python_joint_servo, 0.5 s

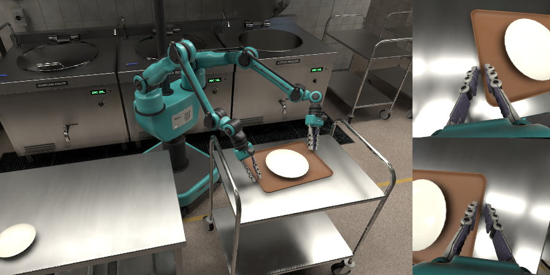R joints -1 51 143 0 56 35, 745 -167 721, 55 1 -83, -47 -82 -32, 17. L joints 13 76 115 37 76 -42, 848 210 721, 36 -52 -77, -47 -82 33, 17. Torso joints 27. Camera 1221 -1054 1699, -52 60 -61, 75 66 0
right.servo_j([-0.014, 0.882, 2.494, 0.005, 0.979, 0.618])
right.gripper.move(0.017)
left.servo_j([0.225, 1.324, 2.001, 0.652, 1.328, -0.728])
left.gripper.move(0.017)
torso.move(0.027)

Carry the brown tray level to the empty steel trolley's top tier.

right.servo_j([-0.014, 0.627, 2.410, 0.002, 0.983, 0.618])
left.servo_j([0.260, 1.081, 2.012, 0.659, 1.350, -0.757])
